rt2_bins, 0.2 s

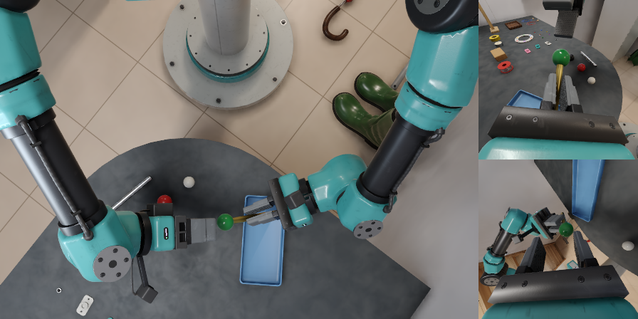R 697 -48 996, 1 83 -56, 2 -56 -83, 50. L 678 48 932, 29 -93 -20, -94 -25 -23, 11. Camera 651 25 1759, -10 0 -100, 4 100 0

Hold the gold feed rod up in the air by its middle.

0 128 132 125 128 140 120 120 135 136 131 123 120 119 255
